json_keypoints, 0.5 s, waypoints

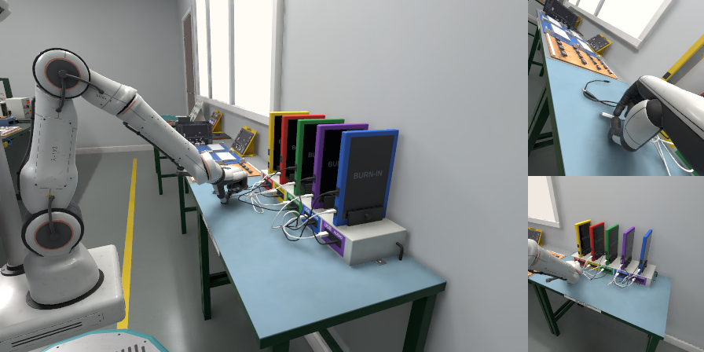R 602 198 11, 28 27 -92, 72 57 39, 0, tips 24 55 154, 26 77 156, 9 62 100, -14 58 90, -30 56 81. Base. Camera 187 -812 452, 47 83 -30, 88 -48 2
{"arm": {"points": [568.5, 165.6, 121.2, 595.2, 192.7, 7.0, 609.6, 204.2, 14.8], "thumb": [24.0, 54.6, 154.2], "index": [26.4, 76.7, 156.5], "middle": [8.9, 61.8, 100.4], "ring": [-14.1, 57.9, 89.6], "little": [-30.4, 56.2, 80.6]}, "base": [0.0, 0.0, 0.000]}

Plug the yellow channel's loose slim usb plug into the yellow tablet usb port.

{"arm": {"points": [568.4, 165.7, 121.3, 593.6, 191.5, 6.2, 611.1, 205.5, 15.7], "thumb": [24.7, 47.9, 154.3], "index": [25.4, 85.7, 156.5], "middle": [8.9, 61.5, 105.2], "ring": [-14.1, 57.0, 93.5], "little": [-29.7, 55.1, 84.7]}}
